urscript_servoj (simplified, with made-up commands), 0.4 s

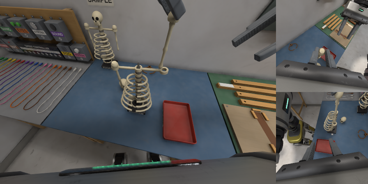R joints 123 84 -87 116 -36 95 -47, 286 -247 378, -6 64 -77, 100 9 0, 46. L joints 117 25 -77 107 -71 59 16, 356 -93 424, 19 -70 -69, -97 -26 0, 23. Torso joints 406. Base. Head -4 53. Camera 114 -5 470, 60 -4 -80, -7 -100 0
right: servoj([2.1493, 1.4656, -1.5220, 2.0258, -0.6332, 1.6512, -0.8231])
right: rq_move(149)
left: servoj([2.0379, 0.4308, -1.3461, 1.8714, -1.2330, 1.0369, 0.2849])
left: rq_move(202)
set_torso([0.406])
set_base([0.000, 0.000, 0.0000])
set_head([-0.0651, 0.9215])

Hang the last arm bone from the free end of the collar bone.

right: servoj([2.1482, 1.4676, -1.5229, 2.0273, -0.6336, 1.6499, -0.8245])
left: servoj([2.0371, 0.4004, -1.3591, 1.8565, -1.2515, 1.0025, 0.2898])
left: rq_move(226)
set_base([0.000, 0.000, 0.0004])
set_head([-0.0650, 0.9199])
